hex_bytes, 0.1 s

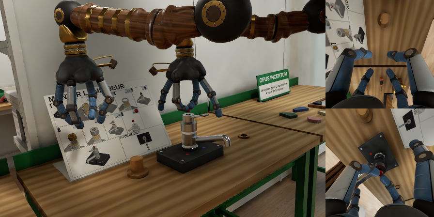R 69 247 949, 0 100 0, 60 0 80, 9, tips 0 -13 163, 115 0 177, 0 15 163, -116 0 177. L -237 209 788, 0 100 0, 99 0 -12, 65, tips 0 43 179, 43 0 178, 0 -42 179, -43 0 179. Base. Camera 427, -2 24 97, 100 7 0

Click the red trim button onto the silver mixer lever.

7F08088268067E1800FFF800800800800800800800800800800800800800800800800800800AAB800800800800800800800800800800800800800800800
